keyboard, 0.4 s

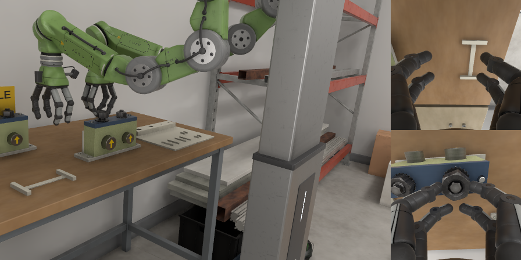R -311 274 1214, 0 100 0, -60 1 -80, 35, tips 18 -25 147, 18 26 146, -18 12 143, -18 -13 143. L -397 262 1022, 1 100 0, 82 -1 -57, 70, tips 18 43 146, 18 -43 146, -18 -43 146, -18 43 147. Base. Camera 426, 2 25 97, 100 -9 0

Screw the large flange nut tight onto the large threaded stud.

R> d13 w5 e48 x15 thumb 0 1 0 middle 0 -2 0 ring 0 1 0
